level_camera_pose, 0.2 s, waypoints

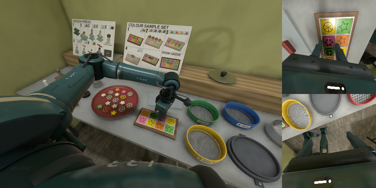R 377 262 32, 0 100 0, 87 0 -49, 110. L 111 435 320, -1 100 0, -60 -1 -80, 40. Base. Head 30 42. Camera 483, 0 67 74, 100 0 0
R594565258500600500587500451110 L528609330499600500440499420040 B500500500 E500500

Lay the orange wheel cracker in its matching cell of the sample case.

L517605332499600500445499417040
